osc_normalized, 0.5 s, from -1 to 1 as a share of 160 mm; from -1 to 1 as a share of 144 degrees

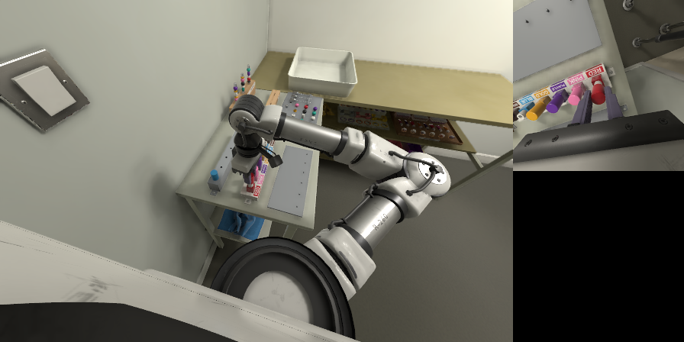R 541 124 103, -1 0 -100, -99 17 0, 23. Camera 242 20 543, 59 16 -79, 27 -96 0

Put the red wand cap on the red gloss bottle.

[0.000, -0.006, -0.122, 0.000, 0.000, 0.000, 0.66]
